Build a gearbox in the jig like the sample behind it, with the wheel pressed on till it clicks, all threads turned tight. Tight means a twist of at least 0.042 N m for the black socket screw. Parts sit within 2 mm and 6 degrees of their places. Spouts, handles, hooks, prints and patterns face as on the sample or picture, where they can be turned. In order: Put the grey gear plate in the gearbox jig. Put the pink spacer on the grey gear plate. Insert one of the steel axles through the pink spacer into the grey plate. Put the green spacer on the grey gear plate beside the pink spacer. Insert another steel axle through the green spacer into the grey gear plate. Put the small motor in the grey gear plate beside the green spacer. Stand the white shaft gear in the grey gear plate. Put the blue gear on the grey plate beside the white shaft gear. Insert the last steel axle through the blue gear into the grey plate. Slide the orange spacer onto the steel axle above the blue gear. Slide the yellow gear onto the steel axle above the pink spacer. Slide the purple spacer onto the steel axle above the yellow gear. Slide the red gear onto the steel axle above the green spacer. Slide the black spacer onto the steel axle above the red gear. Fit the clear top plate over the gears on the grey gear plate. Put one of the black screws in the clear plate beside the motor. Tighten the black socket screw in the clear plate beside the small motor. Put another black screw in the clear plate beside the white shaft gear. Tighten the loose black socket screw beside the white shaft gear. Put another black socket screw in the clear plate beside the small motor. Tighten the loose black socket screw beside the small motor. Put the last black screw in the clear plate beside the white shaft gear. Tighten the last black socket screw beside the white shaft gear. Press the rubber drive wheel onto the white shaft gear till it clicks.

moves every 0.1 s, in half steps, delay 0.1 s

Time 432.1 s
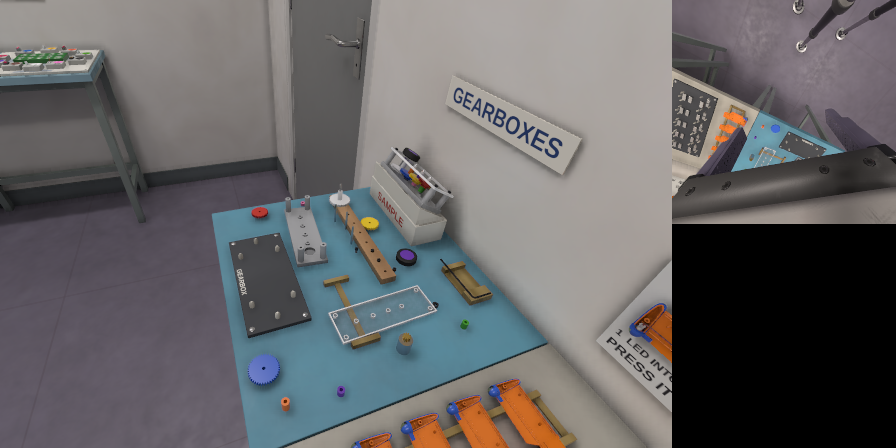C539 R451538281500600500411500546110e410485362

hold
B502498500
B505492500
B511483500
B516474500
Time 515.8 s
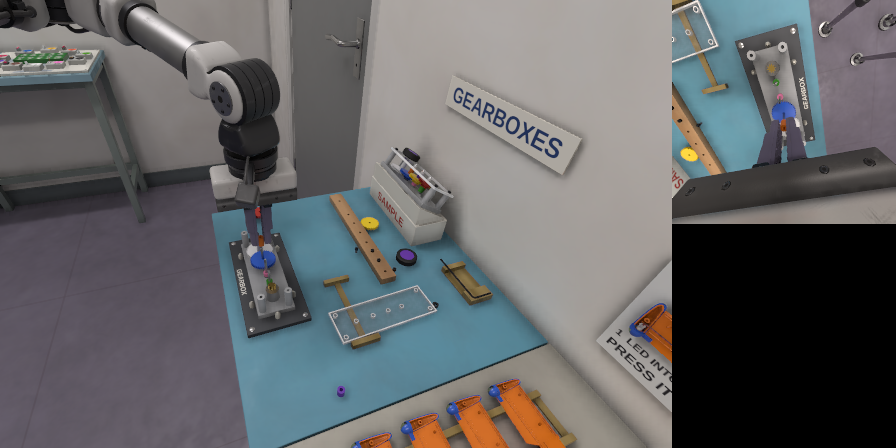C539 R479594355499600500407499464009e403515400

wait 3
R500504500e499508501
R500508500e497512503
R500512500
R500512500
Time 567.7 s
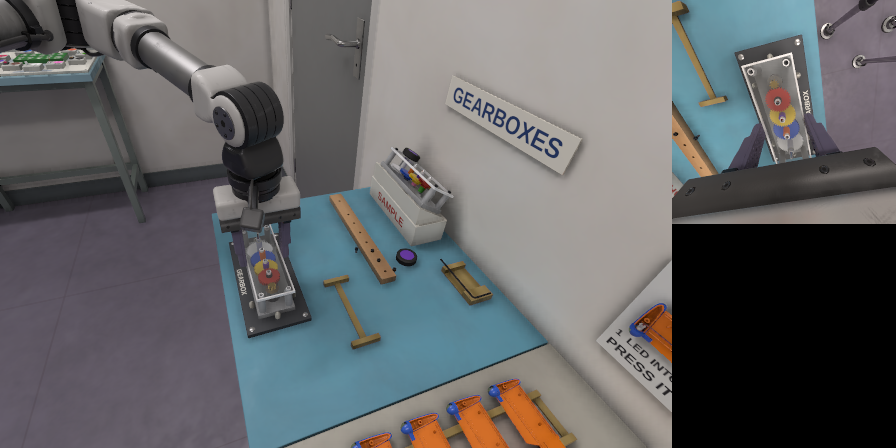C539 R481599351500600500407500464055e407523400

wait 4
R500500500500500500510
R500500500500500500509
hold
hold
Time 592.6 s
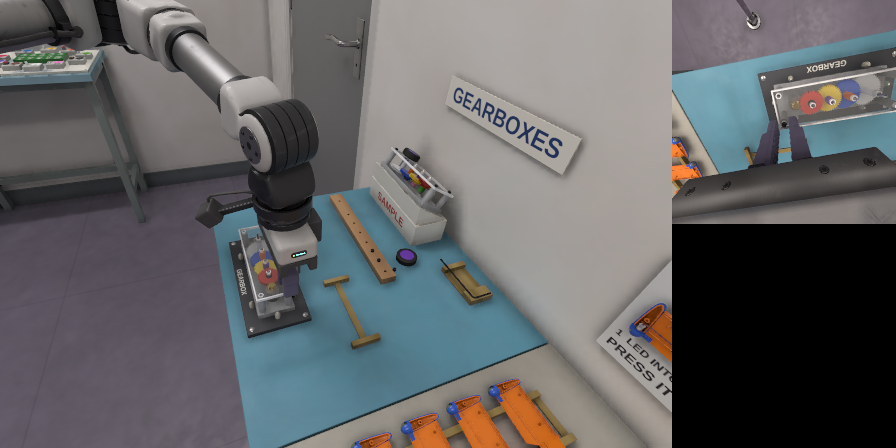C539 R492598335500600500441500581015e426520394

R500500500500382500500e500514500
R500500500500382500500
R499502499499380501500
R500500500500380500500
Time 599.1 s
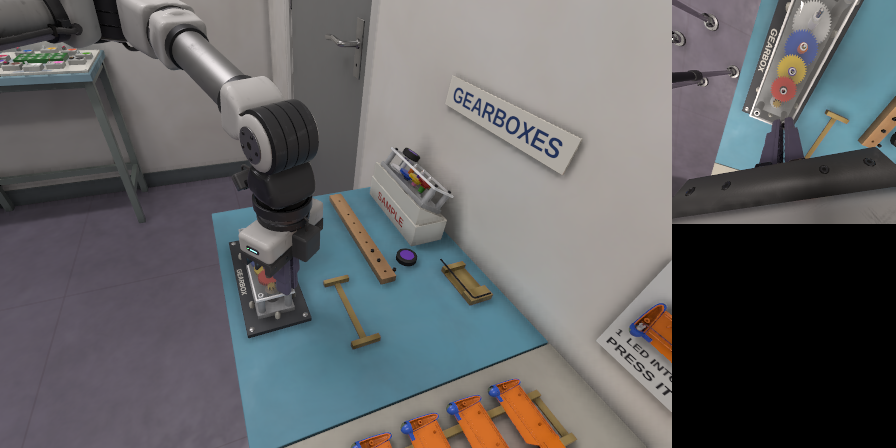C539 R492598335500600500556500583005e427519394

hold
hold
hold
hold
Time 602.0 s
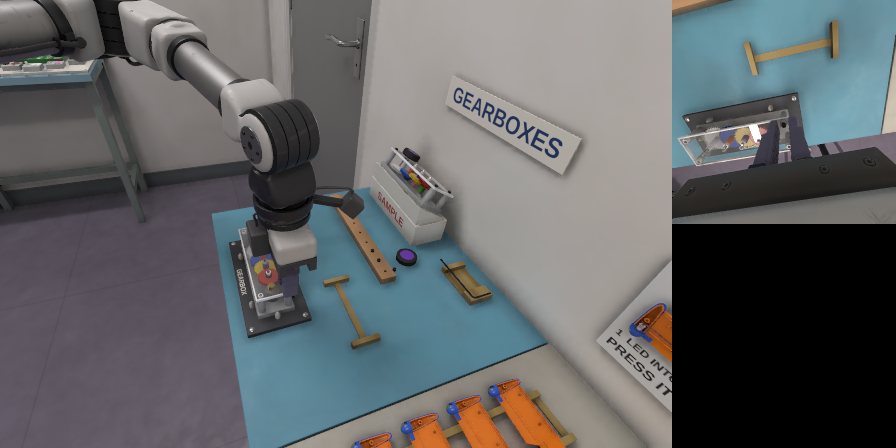C539 R492598335500600500557500418015e426525395

R500500500500380500500
R500500500500382500500
R500500500500382500500
R500500500500382500500
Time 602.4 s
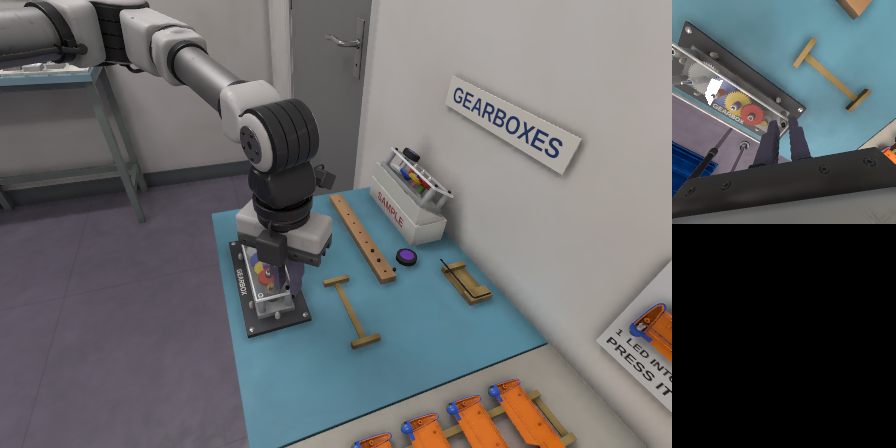C539 R492598335500600500599500487015e425528395

R500500500500388500500
R500500500500426500500
hold
hold
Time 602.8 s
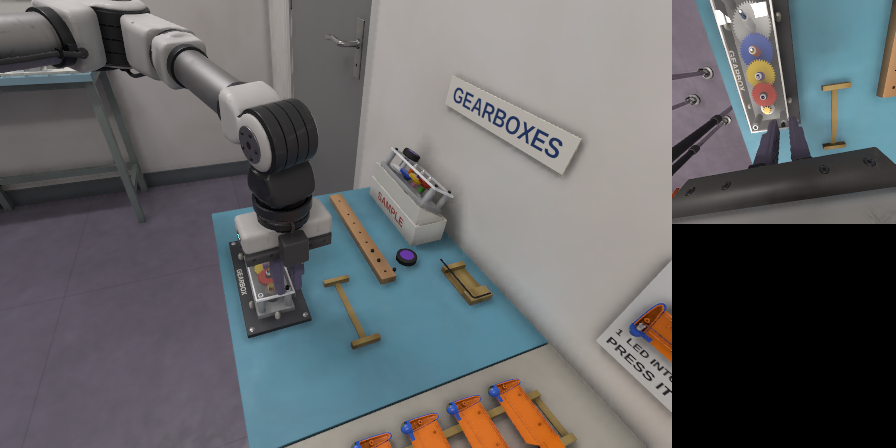C539 R492598335500600500588500548015e425529395

R500500500500500500485
hold
hold
hold
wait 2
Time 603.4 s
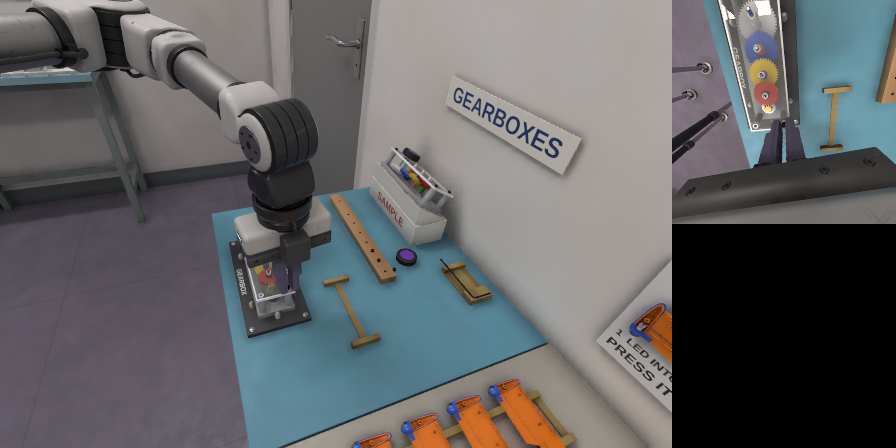C539 R492598335500600500587500549005e425529395

R500500500500508500500
R500500500500546500500
R500500500500590500500
R500500500500614500500e500494500
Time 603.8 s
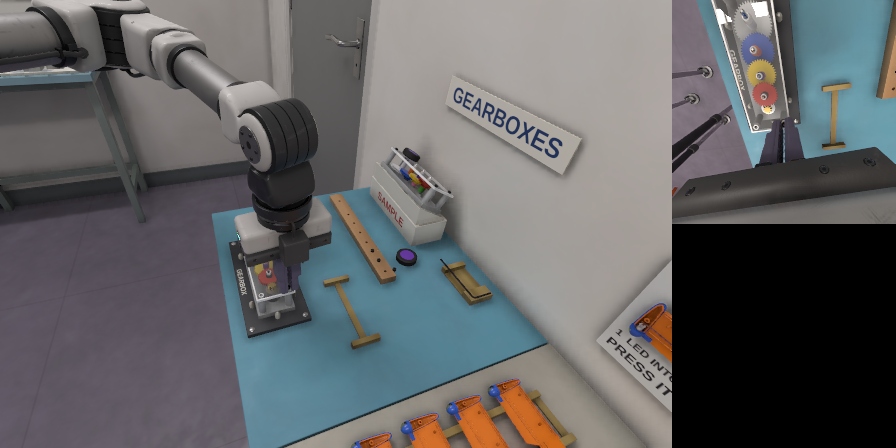C539 R492598335500600500595500530005e425528395

R500500500500618500500
R500500500500618500500
R500500500500618500500
R500500500500618500500e504492498
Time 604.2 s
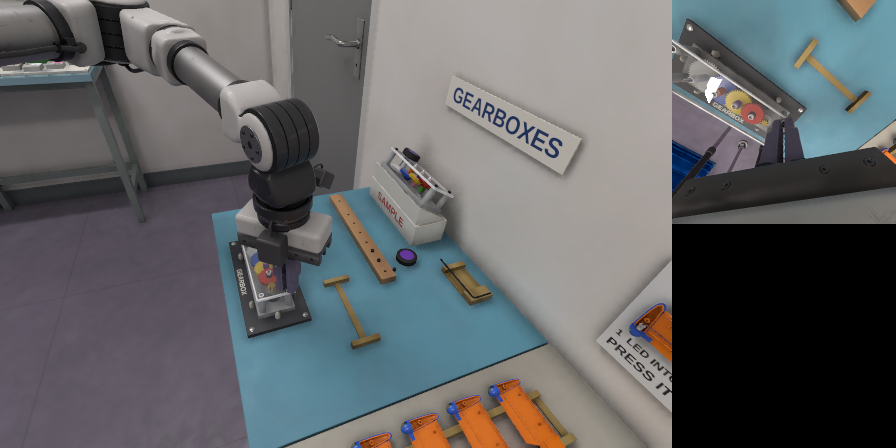C539 R492598335500600500587500450005e425526395

R500500500501620499500
R500500500501620499500
R500500500500618500500
R500500500500618500500
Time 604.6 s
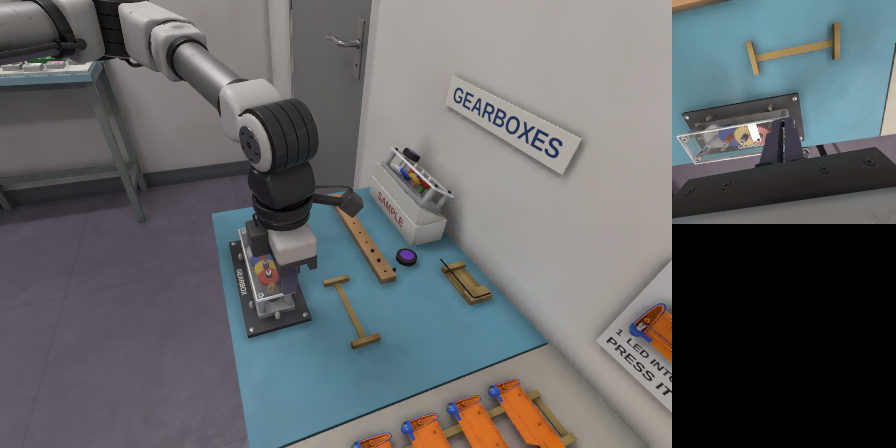C539 R492598335500600500521500402005e426524395

R500500500500620500500
R500500500500620500500e500500500
R500500500500618500500
R500500500500618500500
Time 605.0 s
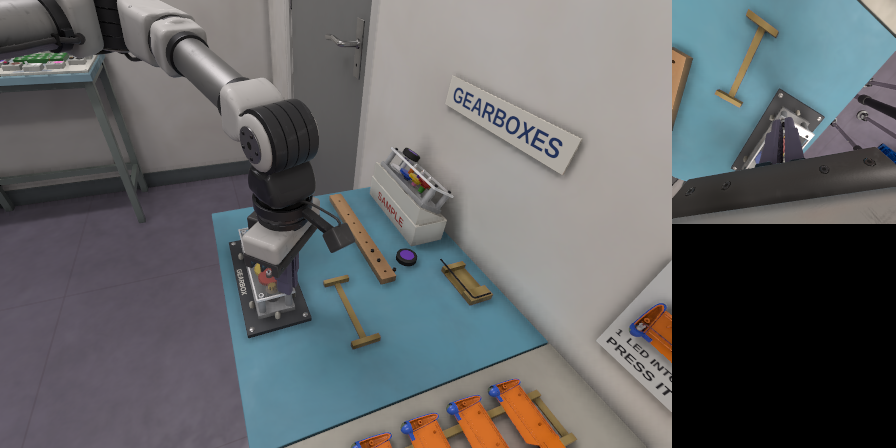C539 R492598335500600500442500418005e426523395

R500500500500618500500
R500500500500620500500
R500500500500620500500
R500500500500618500500
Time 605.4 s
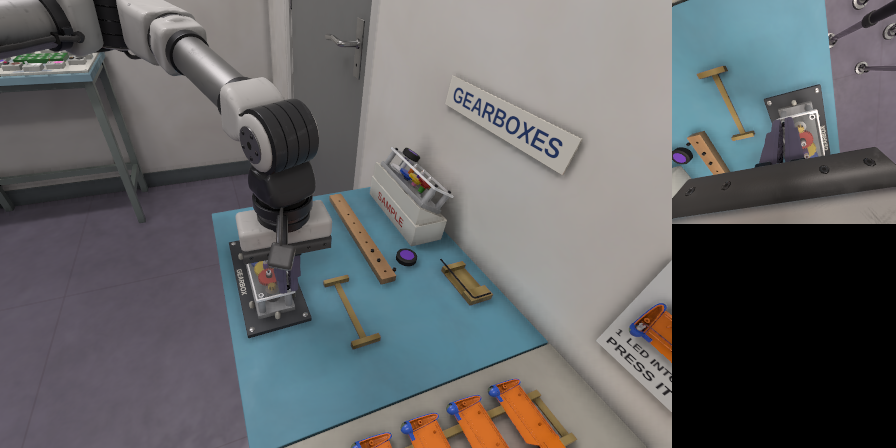C539 R492598335500600500401500488005e426521394

R500500500500618500500
R500500500500620500500
R500500500500620500500
R500500500500618500500
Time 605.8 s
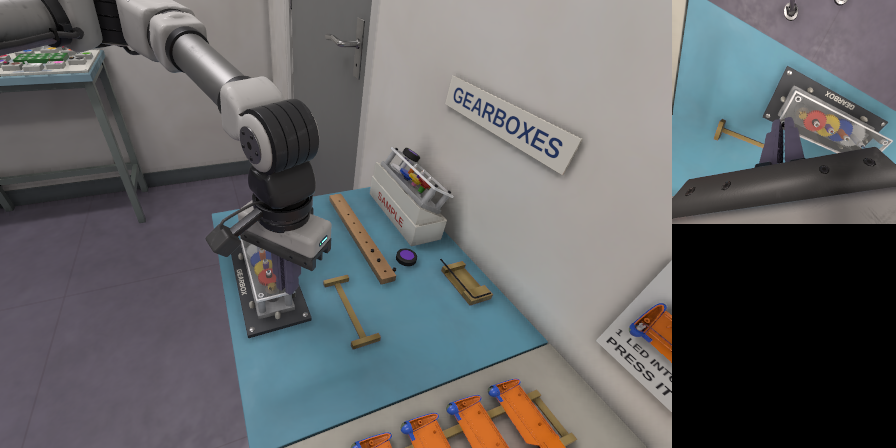C539 R492598335500600500424500565005e426520394

R500500500500618500500e499502501
R500500500500618500500
R500500500500620500500
R500500500500620500500
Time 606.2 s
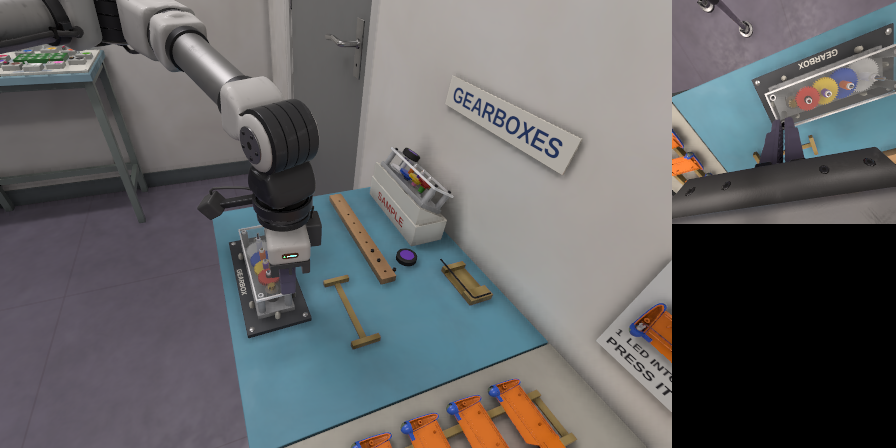C539 R492598335500600500496500600005e427519394

R500500500500612500500
R500500500500572500500
R500500500500530500500
hold
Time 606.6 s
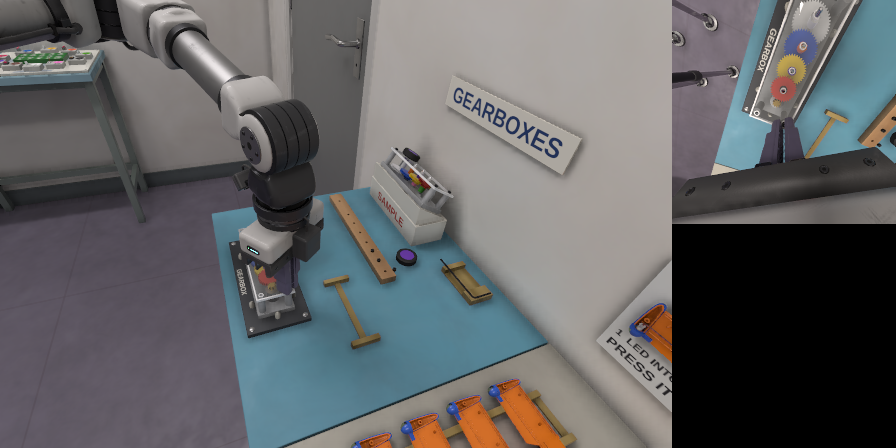C539 R492598335500600500556500583005e427518394

hold
R500500500500500500510
hold
hold
hold
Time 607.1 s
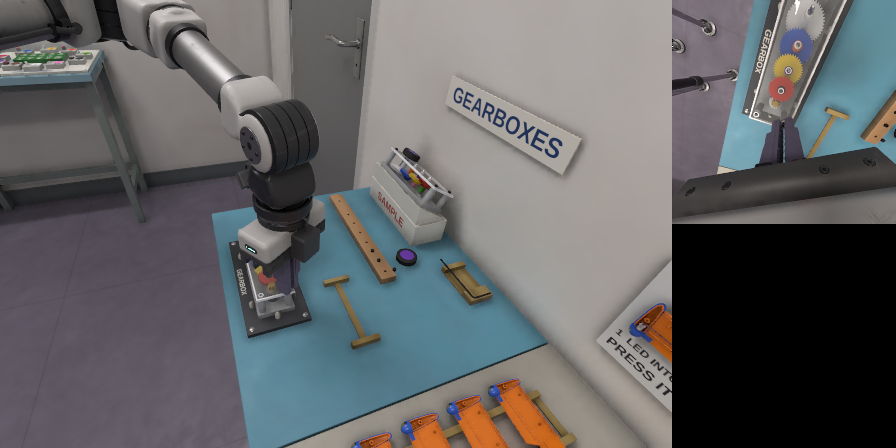C539 R492598335500600500557500582015e427518394

R500500500500492500500
R500500500500454500500
R500500500500410500500
R500500500500386500500e500510500
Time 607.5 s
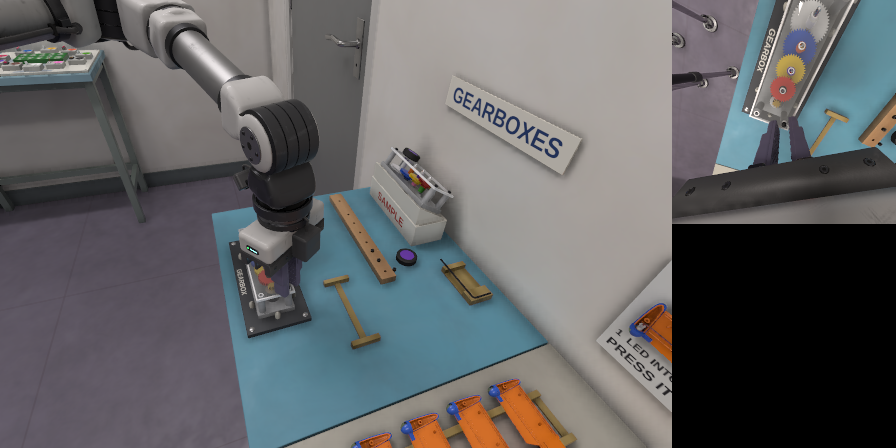C539 R492598335500600500539500592015e427518394

R500500500500382500500
R500500500500382500500
R500500500500380500500
R500500500500380500500
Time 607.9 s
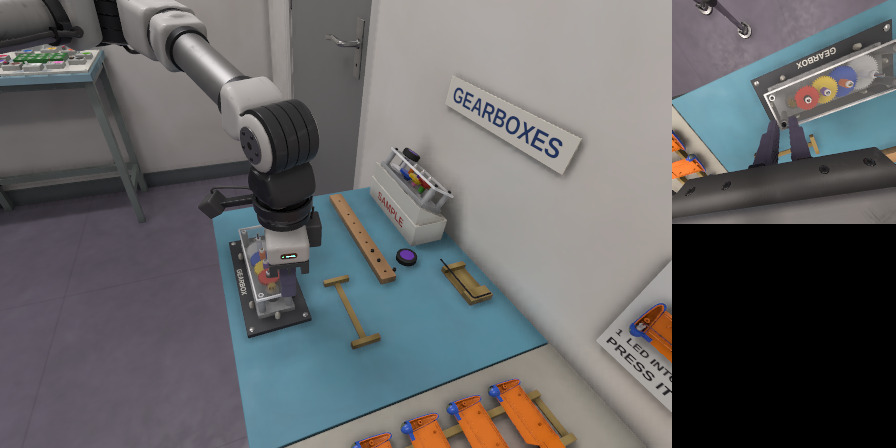C539 R492598335500600500459500591015e426520394

R500500500500382500500
R500500500500382500500
R500500500500380500500
R500500500500380500500e499510501
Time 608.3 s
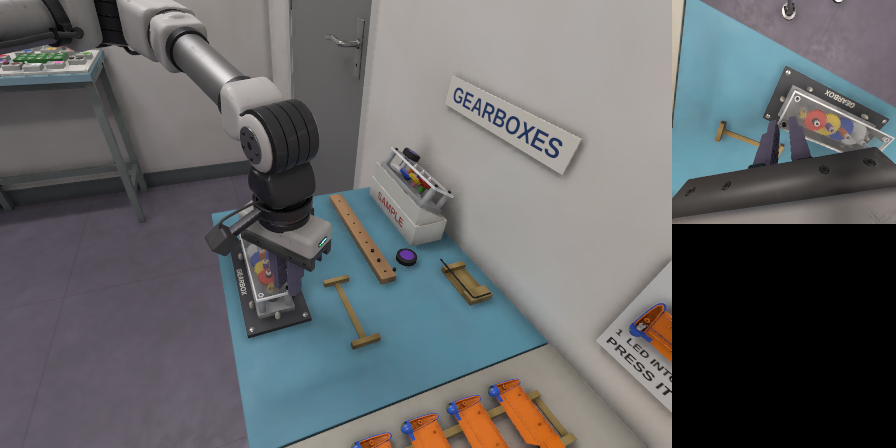C539 R492598335500600500405500531015e426520394

R500500500500382500500
R500500500500382500500
R500502500500382500500
R500500500500380500500
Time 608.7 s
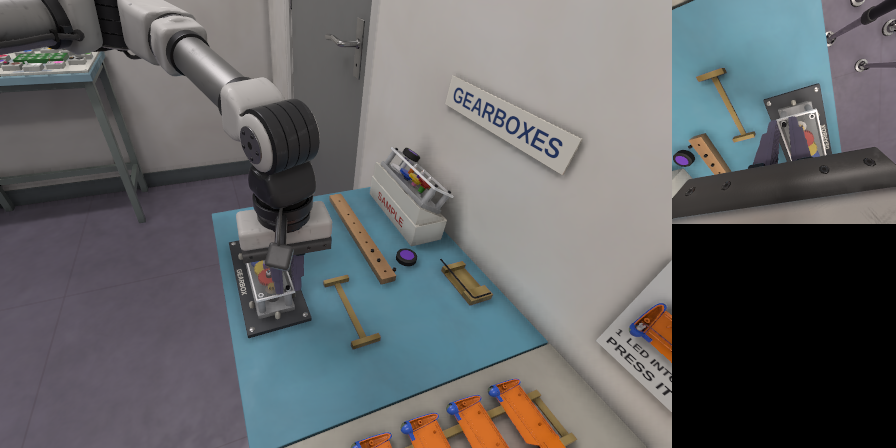C539 R492598335499600500413500451015e426522395

R500500500500380500500
R500500500500382500500
R500500500500382500500
R500500500500380500500
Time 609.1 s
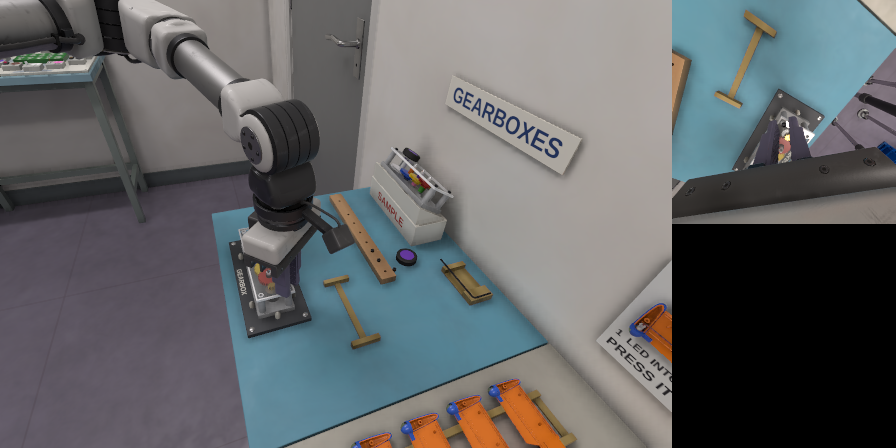C539 R492598335499600500478500403015e426524395

R500500500500380500500
R500500500500382500500
R500500500500382500500
R500500500500382500500
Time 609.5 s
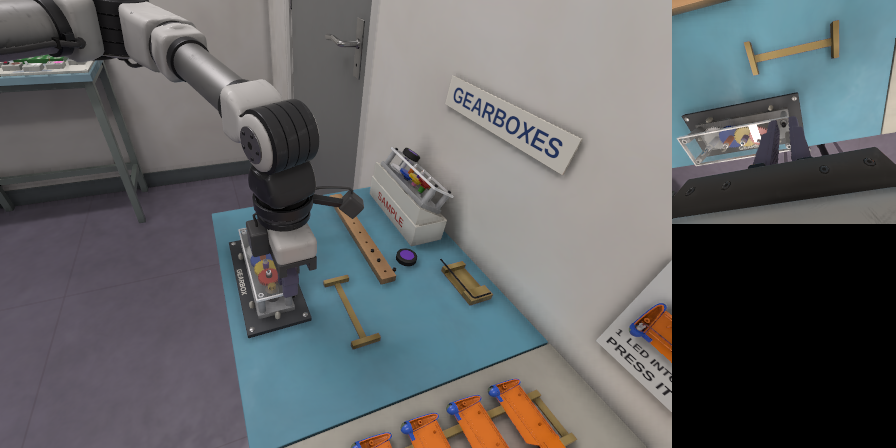C539 R492598335500600500557500418015e425525395

R500500500500380500500
R500500500501380501500
R500500500501382501500
R500500500500382500500
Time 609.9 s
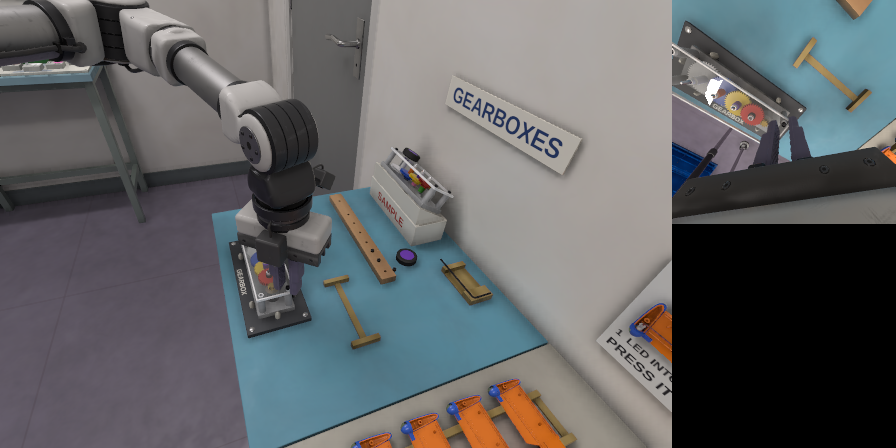C539 R492598335500600500599500487015e425527395

R500500500500388500500
R500500500500426500500
R501500499500470500500
hold
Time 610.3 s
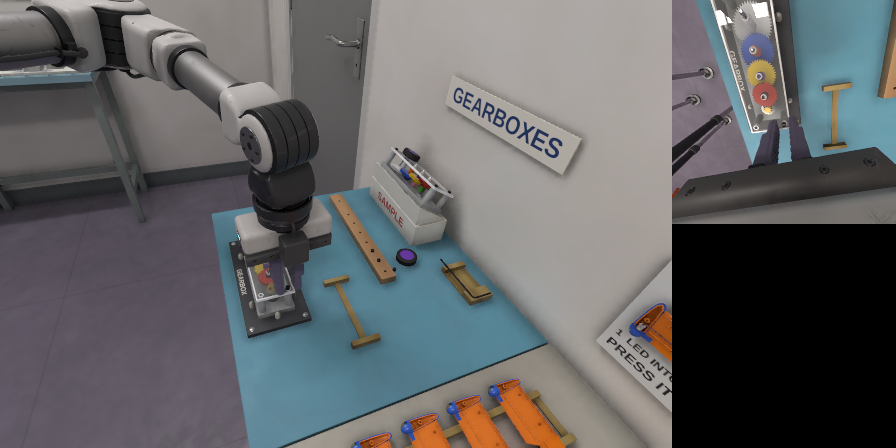C539 R492598335500600500588500548015e425529395

R500500500500500500485
hold
hold
hold
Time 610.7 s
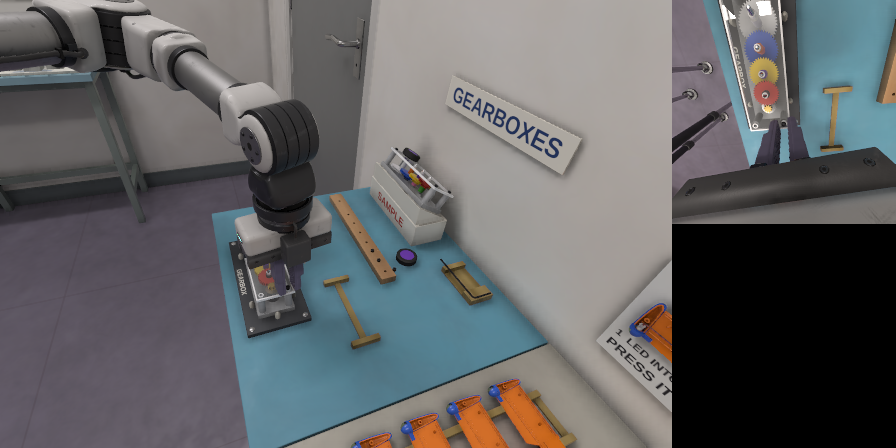C539 R492598335500600500587500549005e425529395

hold
hold
R500500500500506500500
R500500500500536500500
R500500500500566500500
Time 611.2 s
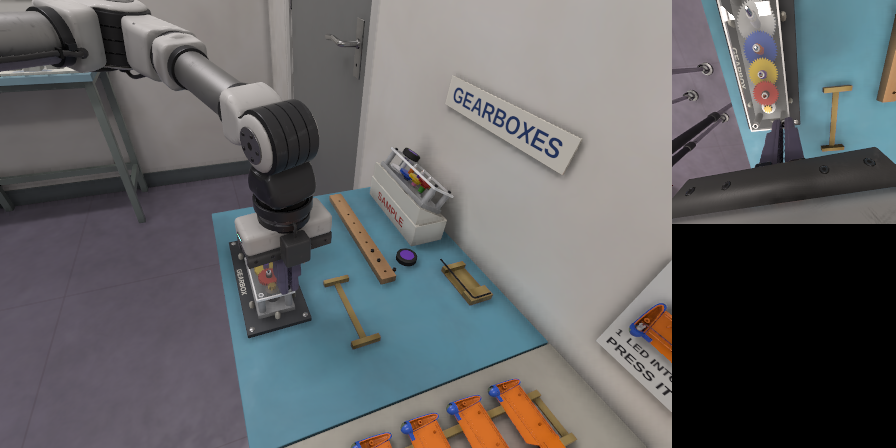C539 R492598335500600500591500541005e425529395

R500500500500580500500
R500500500500580500500
R500500500500580500500e499500501
R500500500500580500500
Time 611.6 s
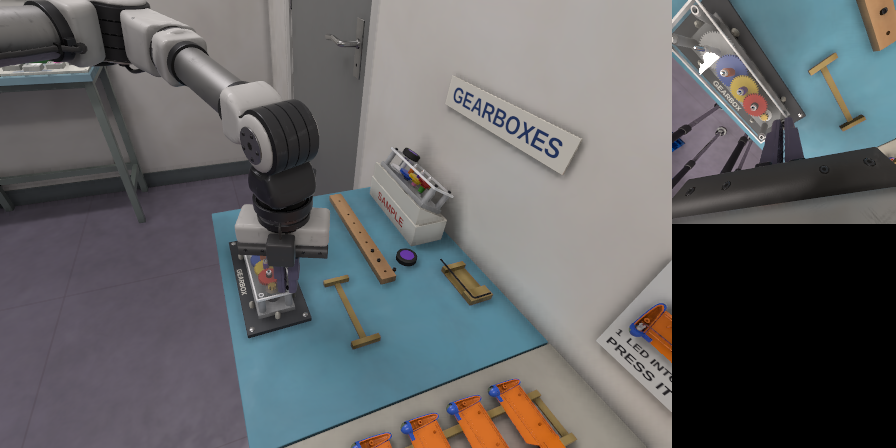C539 R492598335500600500599500486005e425527395

R500500500500578500500
R500500500500578500500
R500500500500578500500
R501500501500578500500
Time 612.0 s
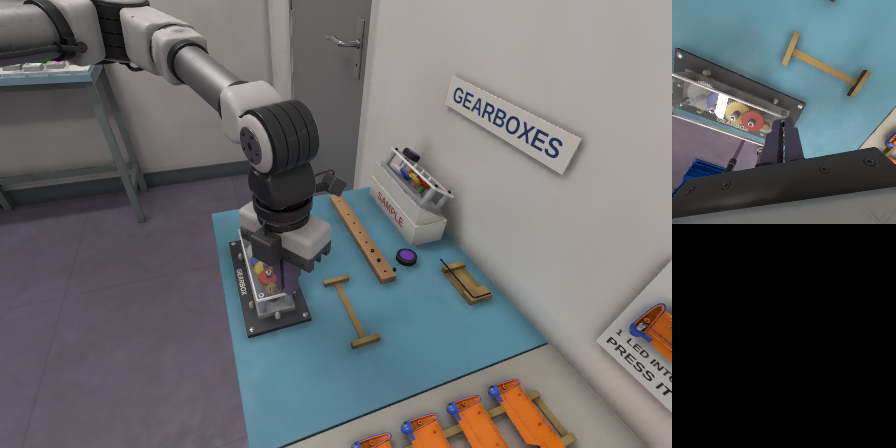C539 R492598335499600500577500436005e426526395

R501500501500578500500
R500500500500580500500
R500500500500580497500
R500500500499578499500
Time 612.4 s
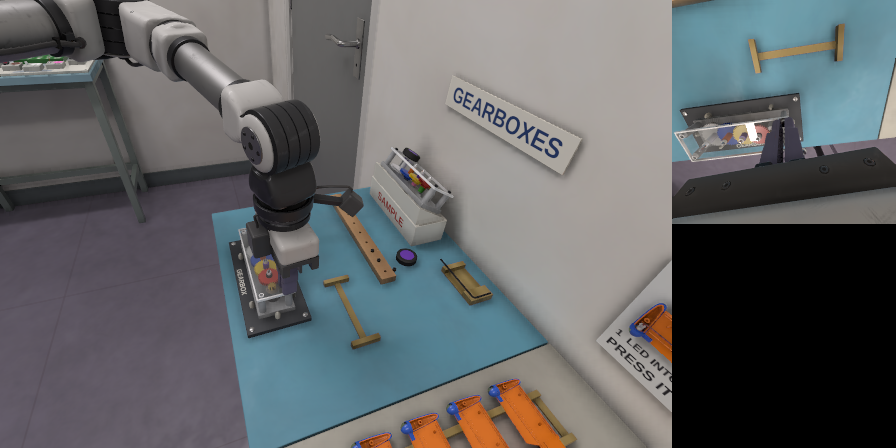C539 R492598335500600500531500405005e426524395

R501500501500578500500e500500500
R501500499500576500500
R500500500500496500500
hold
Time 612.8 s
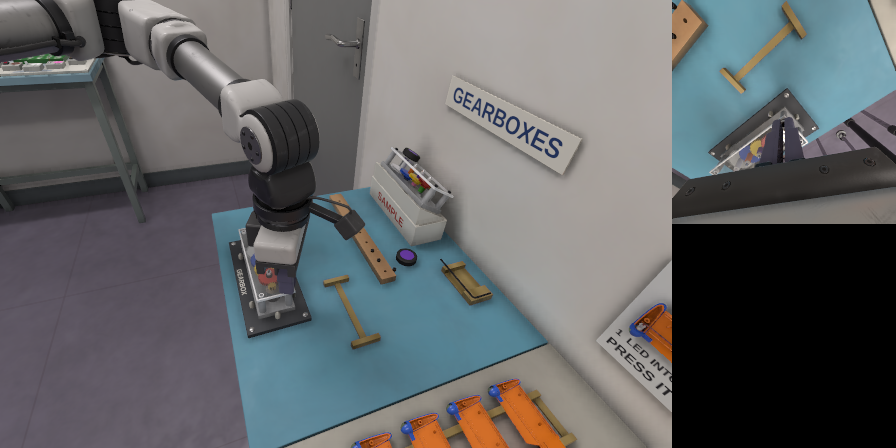C539 R492598335500600500495500400005e426524395

hold
hold
hold
R500500500500512500500
R500500500500522500500
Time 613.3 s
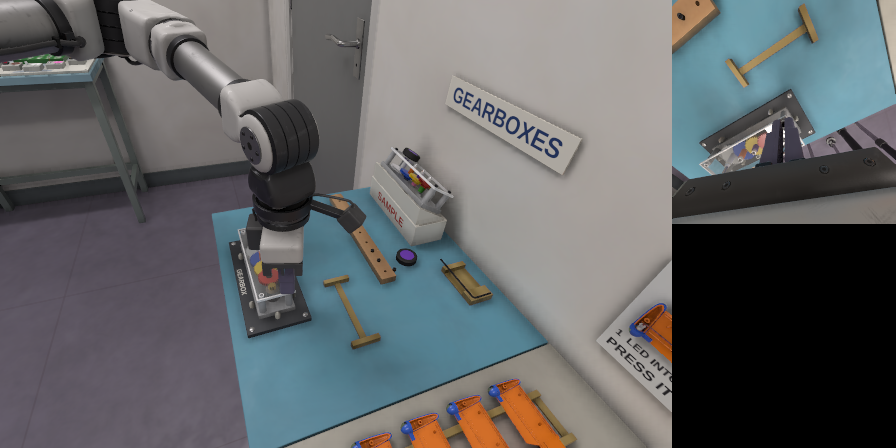C539 R492598335500600500506500400005e426524395

R500500500500522500500
R500500500500514500500
R500500500500508500500
hold
